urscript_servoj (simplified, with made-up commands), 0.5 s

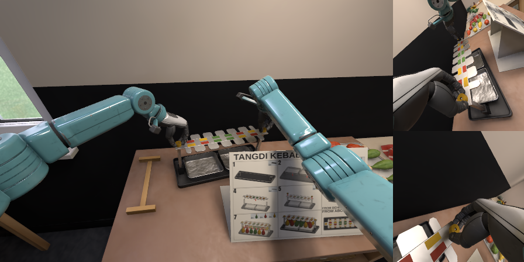R joints 73 19 -34 57 5 -100 67, 664 -347 179, -1 0 -100, 49 -87 0, 17, tips 15 30 124, 24 62 125, 6 62 125. L joints 90 16 -80 66 87 -58 -10, 607 14 179, -1 1 -100, -54 84 1, 16, tips 16 -30 124, 24 -61 125, 6 -62 125. Torso joints 312. Base. Head -6 36. Camera 154 -9 563, 80 -8 -59, -10 -99 0
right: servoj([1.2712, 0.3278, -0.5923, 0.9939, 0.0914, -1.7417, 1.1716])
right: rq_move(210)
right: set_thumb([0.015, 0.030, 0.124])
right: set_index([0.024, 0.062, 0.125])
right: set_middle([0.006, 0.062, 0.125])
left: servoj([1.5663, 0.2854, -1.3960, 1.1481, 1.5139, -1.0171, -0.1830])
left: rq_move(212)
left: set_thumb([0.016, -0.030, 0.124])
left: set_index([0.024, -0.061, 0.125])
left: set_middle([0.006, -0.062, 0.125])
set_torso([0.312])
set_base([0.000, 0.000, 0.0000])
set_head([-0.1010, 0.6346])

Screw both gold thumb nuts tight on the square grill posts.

right: servoj([1.3179, 0.2493, -0.5535, 0.8558, -0.0134, -1.7767, 1.2763])
right: rq_move(189)
right: set_thumb([0.015, 0.026, 0.124])
right: set_index([0.024, 0.066, 0.125])
right: set_middle([0.006, 0.065, 0.125])
left: servoj([1.5645, 0.2490, -1.3681, 1.0354, 1.6523, -1.0659, -0.4647])
left: rq_move(188)
left: set_thumb([0.016, -0.025, 0.124])
left: set_index([0.025, -0.066, 0.126])
left: set_middle([0.006, -0.067, 0.125])
set_base([0.000, 0.000, -0.0001])
